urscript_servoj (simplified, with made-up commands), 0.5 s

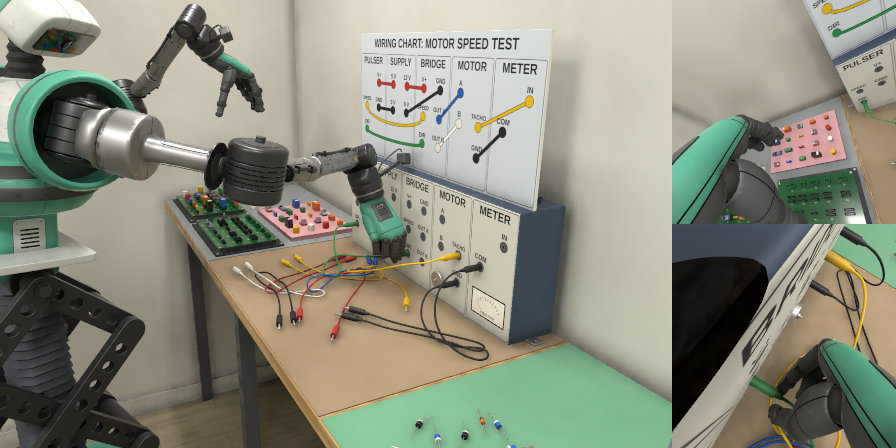R joints 75 59 -75 79 59 -85 133, 579 -433 65, 33 25 -91, -25 -91 -34, 3, tips 15 34 124, 15 61 126, 6 43 72, -10 40 64, -21 40 57. L joints 91 9 -55 97 47 -115 65, 490 -39 353, 0 0 -100, -100 0 0, 96, tips 15 12 123, 21 -106 124, 4 -106 125, -13 -107 122, -28 -104 102. Torso joints 252. Base. Camera -322 -1163 510, 67 67 -31, 70 -71 -1
right: servoj([1.3150, 1.0340, -1.3168, 1.3721, 1.0264, -1.4768, 2.3264])
right: rq_move(247)
right: set_thumb([0.015, 0.034, 0.124])
right: set_index([0.015, 0.061, 0.126])
right: set_middle([0.006, 0.043, 0.072])
right: set_ring([-0.010, 0.040, 0.064])
right: set_little([-0.021, 0.040, 0.057])
left: servoj([1.5970, 0.1597, -0.9543, 1.6977, 0.8254, -2.0033, 1.1302])
left: rq_move(0)
left: set_thumb([0.015, 0.012, 0.123])
left: set_index([0.021, -0.106, 0.124])
left: set_middle([0.004, -0.106, 0.125])
left: set_ring([-0.013, -0.107, 0.122])
left: set_little([-0.028, -0.104, 0.102])
set_torso([0.252])
set_base([0.000, 0.000, 0.0000])

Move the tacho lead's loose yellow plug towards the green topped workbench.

right: servoj([1.3167, 1.1406, -1.2919, 1.5587, 1.0445, -1.5437, 2.3732])
right: rq_move(234)
right: set_thumb([0.015, 0.030, 0.124])
right: set_index([0.015, 0.063, 0.125])
right: set_middle([0.006, 0.043, 0.074])
right: set_ring([-0.010, 0.041, 0.066])
right: set_little([-0.021, 0.040, 0.059])
left: servoj([1.5969, 0.1607, -0.9536, 1.6997, 0.8257, -2.0042, 1.1307])
set_base([-0.001, 0.000, -0.0013])
